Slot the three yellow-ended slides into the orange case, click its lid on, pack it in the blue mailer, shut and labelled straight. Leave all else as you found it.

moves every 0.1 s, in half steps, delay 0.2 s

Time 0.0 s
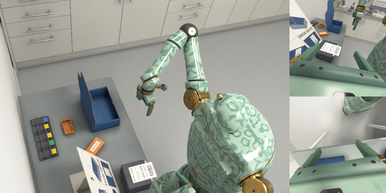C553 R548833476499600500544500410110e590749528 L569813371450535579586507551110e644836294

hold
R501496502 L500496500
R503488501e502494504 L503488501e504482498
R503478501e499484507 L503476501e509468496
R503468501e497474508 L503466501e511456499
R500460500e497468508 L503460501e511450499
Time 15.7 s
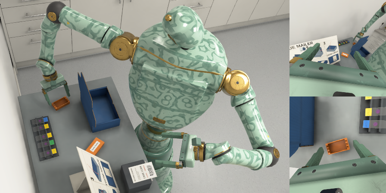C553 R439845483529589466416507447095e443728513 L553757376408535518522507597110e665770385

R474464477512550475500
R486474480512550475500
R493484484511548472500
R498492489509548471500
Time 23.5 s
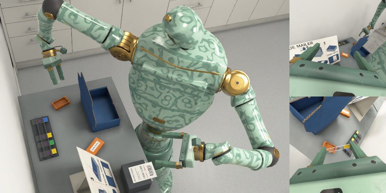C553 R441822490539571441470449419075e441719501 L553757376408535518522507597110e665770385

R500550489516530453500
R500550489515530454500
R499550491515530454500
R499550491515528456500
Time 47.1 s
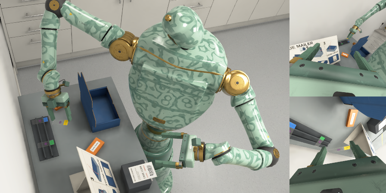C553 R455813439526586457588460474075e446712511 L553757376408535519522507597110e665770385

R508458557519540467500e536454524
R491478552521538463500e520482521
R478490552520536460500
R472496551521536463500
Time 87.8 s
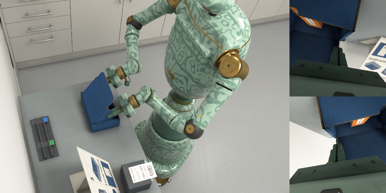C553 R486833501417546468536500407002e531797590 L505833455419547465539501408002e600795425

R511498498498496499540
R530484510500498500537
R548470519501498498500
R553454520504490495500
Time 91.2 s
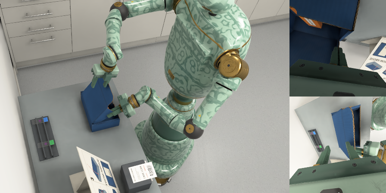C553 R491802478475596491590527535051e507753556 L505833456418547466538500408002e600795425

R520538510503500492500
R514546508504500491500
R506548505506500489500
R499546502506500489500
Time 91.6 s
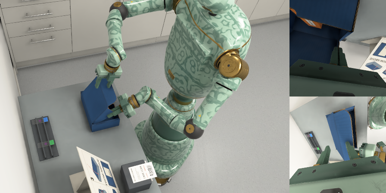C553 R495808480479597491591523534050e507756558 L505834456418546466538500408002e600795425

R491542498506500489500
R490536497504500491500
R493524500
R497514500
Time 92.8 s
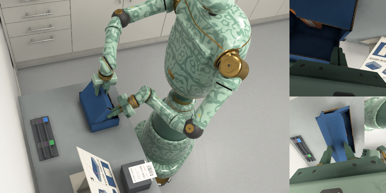C553 R493820480491600496593510535037e510762553 L505833455418546465539500408002e600795425

R499510502
hold
hold
L500498503501500498514
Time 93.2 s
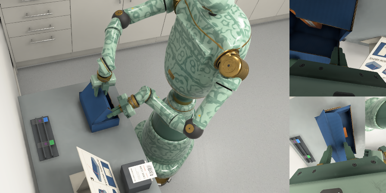C553 R493821480491600497593509535038e510762553 L505834455418546465539500408002e600795425

hold
hold
hold
L512494504
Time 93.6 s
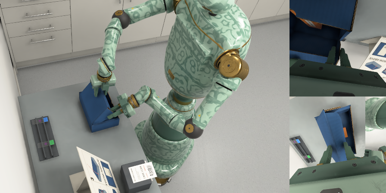C553 R493821480491600497593509535038e510762553 L505834456419547465539500408016e600795425

L535484514
R499506502 L554478508
L559480485
R503510502501500506500 L555482457e549482452
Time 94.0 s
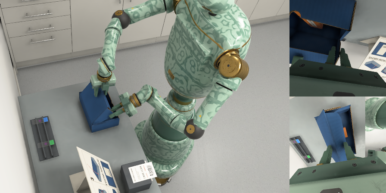C553 R493821480491600496593509535038e510762553 L510831458419547466539500408016e605797424

R512520507496500519500 L547482431e553464437
R520530510490500530500 L541482413e556452432
R520532510486500532500 L533478407e555446434
R521534508486500532500 L523480422e543452450
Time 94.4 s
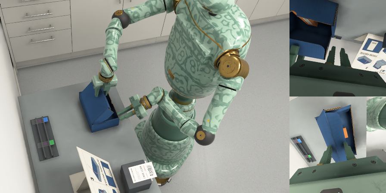C553 R494823480482598494592519535038e510764557 L521827447419547466539500408016e616790411

R520534507489500532500 L512490461500500500500
R517534508489500532500
R515534506488500533500 L500500500
R514534505488500533500
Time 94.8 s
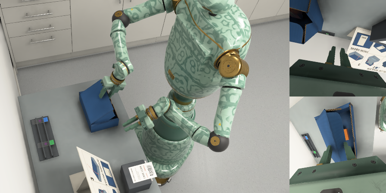C553 R499830482458590485584545532038e511771561 L525824434418547466539500408016e622783405

R514536505488500533500
R512530504
R508518503502500491500
R503508502510500473500
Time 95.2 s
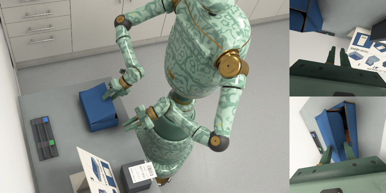C553 R501837483438575478570566527039e515779563 L525824434419547466539500408016e622783405

R502502501512500467500
R502502501514500465500
R503502502514500465500
R503500502510500470500
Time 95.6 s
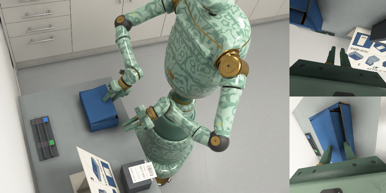C553 R502839483453587483581550531038e513775562 L525824434419547466539500408016e622783405

hold
hold
hold
R502502501500502500523
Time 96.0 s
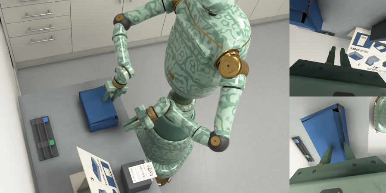C553 R503838484468594488588534533038e513773561 L525824434419547466539500408016e622784405

R506504502
R509504502
R510502503
R510502503
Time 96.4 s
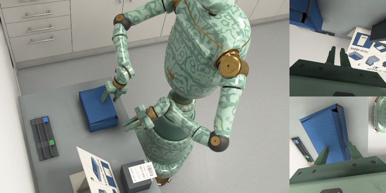C553 R503839484468594488588534533060e513774561 L525824434419547466539500408016e622784405

R509504504
R508506503
R506510502
R504512501
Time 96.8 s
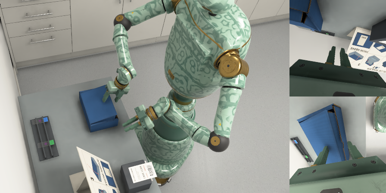C553 R505840484468594488588534533061e513775561 L525824434419547466539500408016e622783405

R502514501
R500514500
R500512500
R500512500
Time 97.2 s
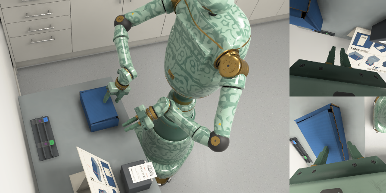C553 R506842485468594488588534533060e514776561 L525824434419547466539500408016e622784405

R500512500
R500512500
R502512501
R502512501
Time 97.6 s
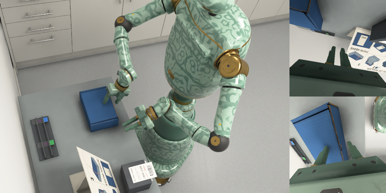C553 R506845485468594488588534533061e515777561 L525824434419547466539500408016e622783405

R502512501
R500500500
hold
hold
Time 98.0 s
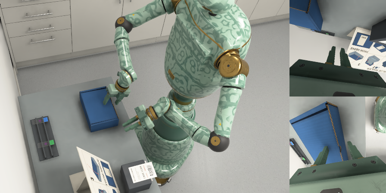C553 R506846485467594488588535532061e515778561 L526824434419547466539500408016e622784405

hold
hold
hold
R499472502 L519502482484512491534
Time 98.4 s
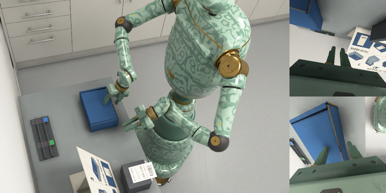C553 R506846485468594488588534533061e515777561 L525824434419547466539500408016e622784405

R498442503498500496500 L539506462468526483500
R490424507491504488500 L547506455463530480500
R481422516481506478500 L547506455463530480500
R458432526474508471500 L545506457463530480500
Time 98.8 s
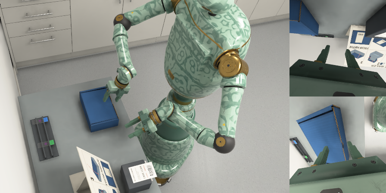C553 R505836485471595486590532531060e512773564 L532825428419549469523479405050e628776399

R438448533472510471500 L544506458463530480500
R422476537472510474500 L545506457463530480500
R413504539474510475500 L547508455463528480500
R410524540470512470500 L546508452463528480500
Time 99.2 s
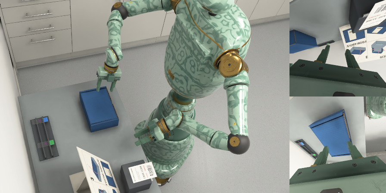C553 R493825492489594468596517520060e509769581 L542826418420554473497451413050e638764394

R416532535468512466500 L545508454463530480500
R448524523478508479500 L547506455463530480500
R484508508490502493500 L547506455464530481500
L548508453464530481500
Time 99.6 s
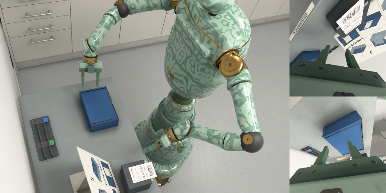C553 R476830499506587451599500511060e511773587 L552827408423559475470432433050e647755393

L546506452463530480500
L545506454463528480500
L543510457464528481500
R500500500 L526520469475520486500
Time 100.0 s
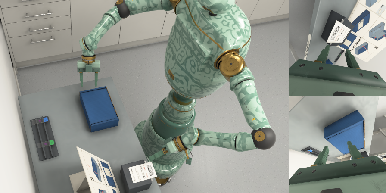C553 R476830499506586450599499511060e511773587 L562829398427564475447424463050e655748394

L509530482488508493500
L500522493
hold
L500498500500500500500
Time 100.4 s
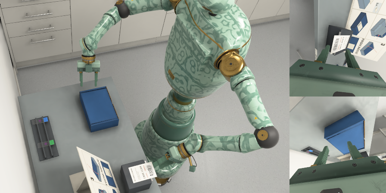C553 R476831499506586450599499511060e511773587 L565834393429565474439424477050e655749394

hold
hold
hold
hold
L492514501500502500478
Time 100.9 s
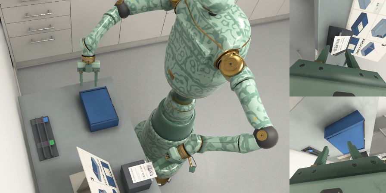C553 R476831499506586450599499511060e511773587 L565834393429566474439424477050e655749394

L484526501500504500500
L481526498
L482520497e474512495
L485516496
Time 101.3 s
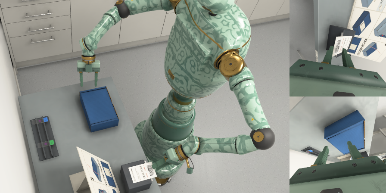C553 R476831499506586450599499511060e511773587 L562838393429565475438424478028e652752393

L485510496
L490504497
L495496496
L502488501
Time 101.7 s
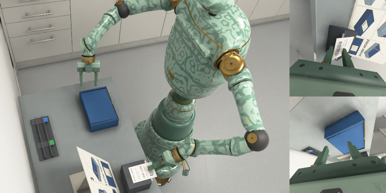C553 R476831499506586450599499511060e511773587 L559841392429566475438424478028e648754393

L506482502
L504486501
hold
hold
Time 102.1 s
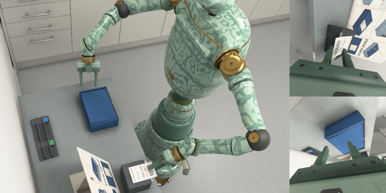C553 R476830499506586450599499511060e511773587 L560838392429566475438425478028e649752393

hold
L502500501500500500472
hold
hold
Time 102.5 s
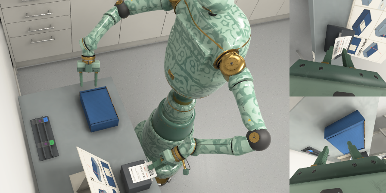C553 R476831499506586450599499511060e511773587 L560838392429566475438425478008e649752393

hold
hold
hold
R501498498500500500460 L503492502
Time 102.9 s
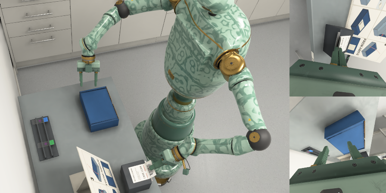C553 R476831499506586450599499511060e511773587 L559837392428564475439424479000e650752393

R501498498500500500460 L502476501502500494500
R502498501500500500460 L500462500
R502498504500500500480 L496454499500500500500
R502500501 L490444497499500504500
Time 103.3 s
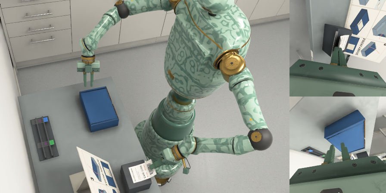C553 R476830499506586450599499511009e511773587 L559833392430566475437425478000e651749393

L485438496497500508500
R500500500 L474426501493502512500
L463416510488506516500
L450410517483510520500
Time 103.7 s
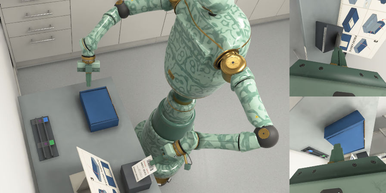C553 R476831499506586450599499511000e511773587 L555819392426562474441421481000e655746394

L439406521479512524500
L436408525478512526500
L438416533479510524500
L440446553488506519500
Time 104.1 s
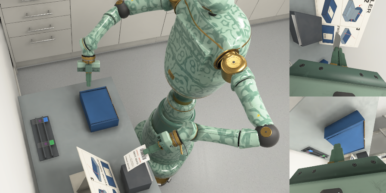C553 R476831499506586450599499511000e511773587 L545802395416547473452412495000e654745393

L446480572499502514500e430524490
L446504585504500511500
L447514593506500509500
L449520597507498508500
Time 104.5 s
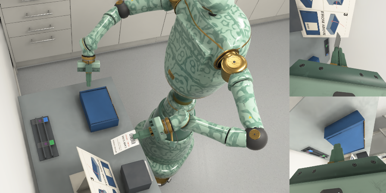C553 R476831499506586450599499511000e511773587 L530793410410534473465407502000e639750391

L449518597507498508500
L448518596507498508500e403556529
L448518596507498508500e406556539
L448518596507500508500e413558549
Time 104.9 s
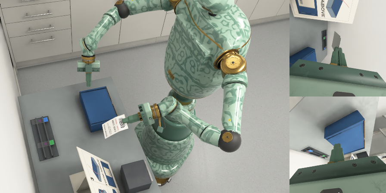C553 R476830499506586450599499511000e511773587 L519797431408530474470405496000e618763395

L451520595508500506500e419560557
L451518595508498506500e422556567
L449518594507498508500e427552573
L451520595507500508500e435546579
